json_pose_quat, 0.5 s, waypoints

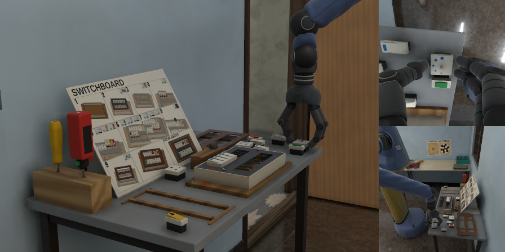R 565 -573 39, 0 0 -100, -100 6 0, 53, tips 0 -39 177, 15 37 178, -15 37 178. Camera 136 995 467, 46 -86 -23, -88 -47 -2
{"arm": {"position": [0.565, -0.573, 0.039], "rotation": [0.000, 0.685, -0.728, -0.002], "gripper": 0.053, "thumb": [0.000, -0.039, 0.177], "index": [0.015, 0.037, 0.178], "middle": [-0.015, 0.037, 0.178]}}

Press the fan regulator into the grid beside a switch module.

{"arm": {"gripper": 0.038, "thumb": [0.000, -0.029, 0.177], "index": [0.015, 0.029, 0.178], "middle": [-0.015, 0.029, 0.178]}}
